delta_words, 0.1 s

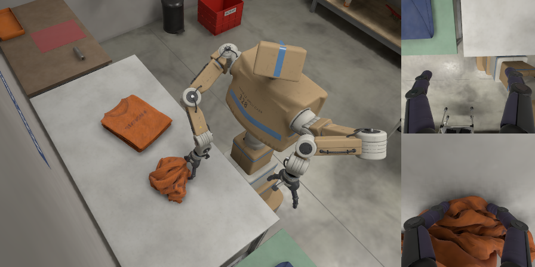R -32 1541 840, -34 93 -12, 35 1 -94, 66, tips 0 -41 146, 0 41 146. L 368 1198 562, 0 100 0, -60 0 80, 126, tips 0 75 146, 0 -74 147. Base. Camera 1558, 2 82 58, 100 -3 0

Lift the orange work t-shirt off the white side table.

R left 1 down 1 tipaway 0 close 8t500505500i500495500 L right 0 tipaway 0
